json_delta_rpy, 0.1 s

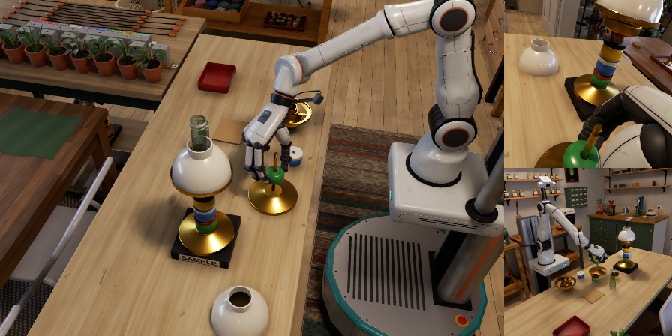R 545 190 104, -24 21 -95, 69 73 -1, 48, tips 22 30 177, 34 100 178, 9 99 178, -14 61 79, -31 60 72. Base. Camera 459 1119 1052, 11 -70 -71, -98 -18 2

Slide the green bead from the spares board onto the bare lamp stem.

{"arm": {"position": {"x": -0.3, "y": 0.4, "z": -11.6}, "grip": 0.24}}
